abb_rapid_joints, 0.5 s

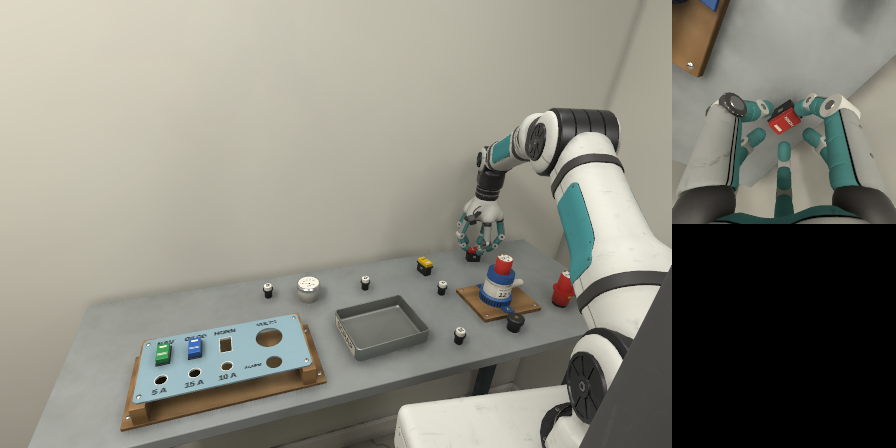R joints 17 56 60 0 64 -7, 725 -205 53, 0 0 -100, 99 -17 0, 50, tips 0 -33 146, 32 -10 146, 20 27 146, -19 27 146, -32 -10 147. Torso joints 665. Base. Camera -136 349 590, 88 -15 -46, -15 -99 2
MoveAbsJ [17.1,55.7,60.3,-0.2,63.9,-7.3], vmax, fine, tool0;
g_MoveTo 50.0;
Set_thumb [0.0,-32.8,146.4];
Set_index [31.7,-9.9,146.2];
Set_middle [19.6,27.0,146.3];
Set_ring [-19.1,26.8,146.4];
Set_little [-31.7,-9.8,146.8];
Set_torso [664.7];
Set_base [0.0,0.0,0.0];

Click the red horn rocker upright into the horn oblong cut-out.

MoveAbsJ [17.1,56.6,60.5,-0.2,62.8,-7.1], vmax, fine, tool0;
Set_index [31.8,-9.8,146.2];
Set_middle [19.7,27.0,146.2];
Set_ring [-19.1,26.9,146.3];
Set_little [-30.7,-9.8,146.8];
